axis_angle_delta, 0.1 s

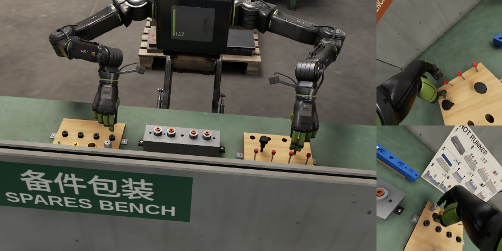R 533 -224 907, 2 1 -100, 100 0 2, 12, tips 15 28 124, 15 67 125, 6 43 74, -10 40 66, -22 39 60. L 570 363 939, 0 0 -100, -100 -1 0, 37, tips 15 -21 124, 24 -73 125, 6 -72 125, -10 -40 66, -21 -39 59. Base. Camera 1545 74 1869, -73 -3 -68, -8 100 4

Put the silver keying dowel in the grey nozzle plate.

right position: 0.8 -4.2 -0.1; rotation: -0.71 0.41 0.57 0.4; gripper: 0.9; thumb: 0.0 0.3 -0.1; index: 0.0 -0.4 -0.1; middle: 0.0 0.0 -0.1; ring: 0.0 0.0 -0.1; little: 0.1 0.0 -0.1
left position: 0.0 0.0 0.0; rotation: 1.00 -0.01 0.05 0.1; gripper: 3.6; thumb: 0.0 0.0 0.0; index: 0.0 0.0 0.0; middle: 0.0 0.0 0.0; ring: 0.0 0.0 0.0; little: 0.0 0.0 0.0
base: 0.0 0.0 0.0
